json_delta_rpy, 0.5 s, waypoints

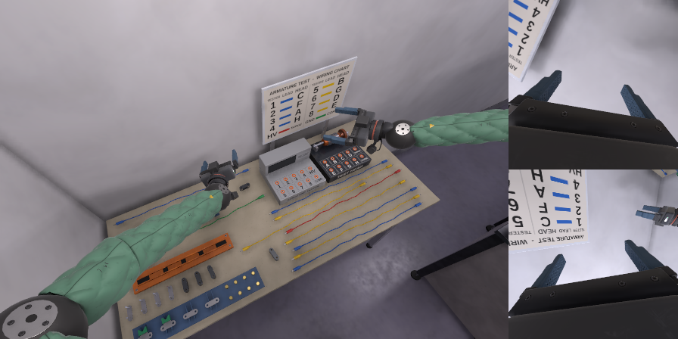R 887 -176 1243, 77 60 -23, -64 74 -19, 110. L 995 216 1125, 91 -29 -31, 19 93 -31, 110. Base. Camera 412 286 1867, 54 -19 -82, -38 -92 -4

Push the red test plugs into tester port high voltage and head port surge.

{"right": {"position": {"x": -13.4, "y": -56.3, "z": -105.0}, "rotation": {"roll": 15.0, "pitch": 14.5, "yaw": -26.7}}, "left": {"position": {"x": 0.1, "y": -0.2, "z": 0.2}}, "base": {"forward": 0.1, "left": 0.0, "turn_left": 0.0}}
